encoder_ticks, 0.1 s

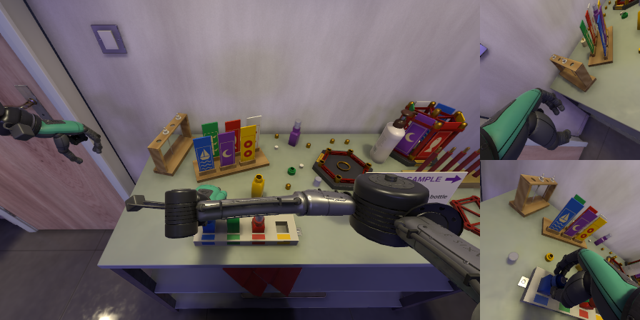R joints 66 9 -90 107 25 -103 100, 381 89 896, 1 -1 -100, 99 -15 1, 24, tips 16 27 124, 24 64 125, 6 69 126, -10 43 55, -22 42 50. L joints 39 62 -21 75 85 -68 -37, 543 459 967, 1 0 -100, -86 50 -1, 38, tips 15 -20 125, 23 -74 125, 6 -73 125, -10 -40 66, -21 -39 60. Torso joints 302. Base. Head 0 40. Camera 114 1 1361, 72 0 -70, 0 -100 0
2795,2150,1021,3262,2335,880,3188,24,16,27,124,24,64,125,6,69,126,-10,43,55,-22,42,50,2490,2759,1805,2900,3018,1272,1629,38,15,-20,125,23,-74,125,6,-73,125,-10,-40,66,-21,-39,60,302,0,0,2048,2048,2508

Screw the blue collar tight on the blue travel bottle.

2833,2222,996,3322,2353,1022,3053,33,15,21,124,24,71,126,6,73,126,-10,41,59,-21,40,52,2491,2760,1805,2903,3017,1271,1632,38,15,-21,125,23,-74,125,6,-73,126,-10,-40,66,-21,-39,60,301,0,0,2048,2047,2508
